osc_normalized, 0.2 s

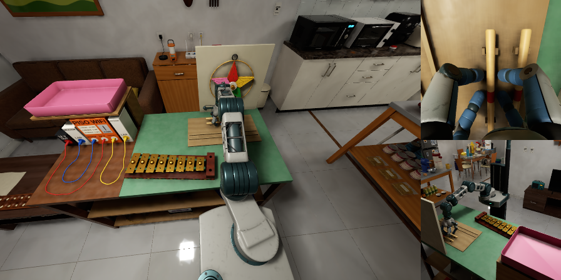R 760 37 32, 7 0 -100, 72 -70 5, 39, tips 0 -29 157, 29 0 158, 0 29 157, -28 0 157. Base. Camera 17 157 726, 64 -5 -77, -8 -100 0

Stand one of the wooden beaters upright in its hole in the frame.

[0.000, 0.003, -0.011, 0.000, 0.000, 0.000, 0.52, 0.000, 0.000, 0.000, 0.000, 0.000, 0.000, 0.000, 0.000, 0.000, 0.000, 0.000, 0.000, 0.000, 0.000, 0.000]
